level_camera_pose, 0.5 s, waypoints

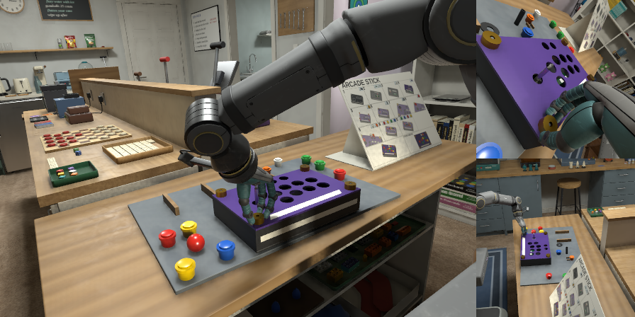R 17 277 500, -1 100 1, 71 0 71, 20, tips 11 22 104, 20 54 105, 5 55 105. Base. Camera 358, -2 31 95, 100 6 0
R504569375499600501571500571020t500500500i500500500m500500500 B500500500

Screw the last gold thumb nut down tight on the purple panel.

R504569375500600500572500569029t501496500i500504500m500504500
